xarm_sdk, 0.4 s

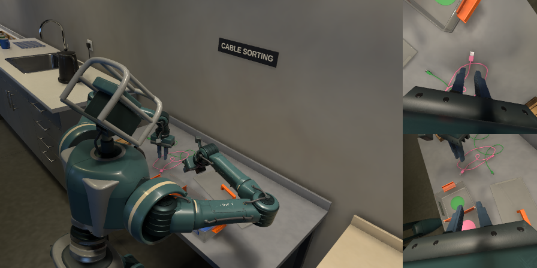R 414 40 172, 16 63 -76, 97 -24 0, 30. L 462 286 90, 0 -1 -100, -44 90 -1, 22. Base. Camera -323 -706 917, 64 60 -48, 71 -70 7
right.set_servo_cartesian([414.4, 39.6, 172.3, 179.7, -40.3, 76.1])
right.set_gripper_position(231)
left.set_servo_cartesian([462.4, 286.4, 90.2, -179.4, 0.0, -154.1])
left.set_gripper_position(168)
base.move(0.0, 0.0, 0.0)

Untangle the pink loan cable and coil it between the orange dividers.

right.set_servo_cartesian([414.4, 39.4, 172.3, 179.7, -40.3, 76.1])
left.set_servo_cartesian([463.4, 287.8, 48.5, -179.4, 0.0, -153.4])
left.set_gripper_position(199)
base.move(0.1, 0.1, 0.0)
